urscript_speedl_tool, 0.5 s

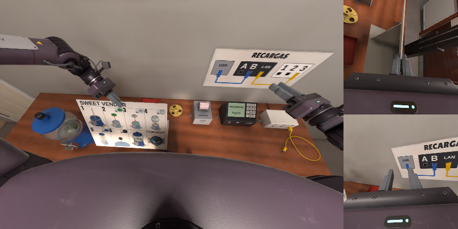R 376 309 279, -35 17 92, 93 20 32, 34. L -236 442 293, 61 67 -42, -5 -50 -86, 3. Base. Camera 767, 0 88 48, 100 0 0

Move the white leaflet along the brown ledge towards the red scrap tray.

speedl(in_tool([0.000, 0.001, 0.000, 0.00, 0.00, 0.00]), a=5) # right
rq_move(177) # right
speedl(in_tool([0.001, 0.000, 0.001, 0.00, 0.00, 0.00]), a=5) # left
rq_move(255) # left
set_base([0.006, 0.043, 0.000])
